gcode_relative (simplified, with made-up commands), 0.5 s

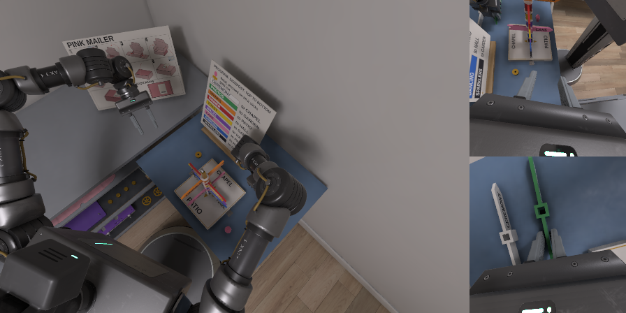R 539 -286 17, -20 -37 -91, -89 46 1, 15. L 513 190 247, -43 -56 -70, -79 61 1, 44. Base. Camera 264 -249 961, 36 14 -92, 40 -91 2

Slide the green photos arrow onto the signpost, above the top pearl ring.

T1 G91 G1 X-0.4 Y-0.2 Z13.9 A0.0 B0.1 C0.2 S0.0
